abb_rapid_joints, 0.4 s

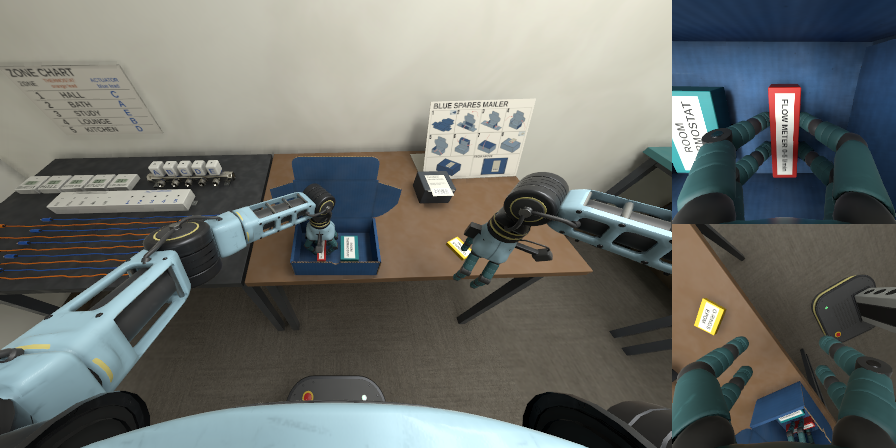R joints 107 80 -118 124 -94 79 73, 383 -318 995, 0 0 -100, -87 50 0, 73, tips 19 -44 131, 19 45 131, -19 44 131, -19 -44 131. L joints 64 9 -87 56 -111 75 139, 529 46 839, 0 0 -100, 1 100 0, 22, tips 19 20 131, 19 -19 131, -19 -18 131, -19 20 131. Torso joints 778. Base. Head 0 52. Camera 129 -2 1471, 62 0 -79, 0 -100 0
T_ROB_R: MoveAbsJ [106.8,80.0,-117.5,123.9,-94.1,79.1,73.4], vmax, fine, tool0;
T_ROB_R: g_MoveTo 72.8;
T_ROB_R: Set_thumb [18.6,-44.4,130.9];
T_ROB_R: Set_index [18.6,44.6,131.1];
T_ROB_R: Set_middle [-18.6,44.4,131.3];
T_ROB_R: Set_ring [-18.6,-44.4,131.0];
T_ROB_L: MoveAbsJ [64.1,8.8,-86.9,56.2,-111.2,75.5,139.1], vmax, fine, tool0;
T_ROB_L: g_MoveTo 22.2;
T_ROB_L: Set_thumb [18.8,19.7,130.5];
T_ROB_L: Set_index [18.6,-18.7,131.2];
T_ROB_L: Set_middle [-18.6,-18.3,130.9];
T_ROB_L: Set_ring [-18.6,20.2,130.9];
Set_torso [778.0];
Set_base [0.0,0.0,0.0];
Set_head [0.1,51.7];

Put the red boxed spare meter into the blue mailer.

T_ROB_R: MoveAbsJ [101.5,71.1,-117.1,103.5,-90.2,73.3,75.9], vmax, fine, tool0;
T_ROB_R: g_MoveTo 77.8;
T_ROB_R: Set_thumb [18.6,-47.4,130.9];
T_ROB_R: Set_index [18.6,46.6,131.1];
T_ROB_R: Set_middle [-18.6,47.4,131.3];
T_ROB_R: Set_ring [-18.6,-47.4,131.0];
T_ROB_L: MoveAbsJ [64.1,8.7,-86.9,55.9,-111.1,75.4,138.9], vmax, fine, tool0;
T_ROB_L: g_MoveTo 30.3;
T_ROB_L: Set_thumb [18.8,24.6,130.9];
T_ROB_L: Set_index [18.6,-23.6,131.5];
T_ROB_L: Set_middle [-18.6,-23.3,131.0];
T_ROB_L: Set_ring [-18.6,24.9,131.1];
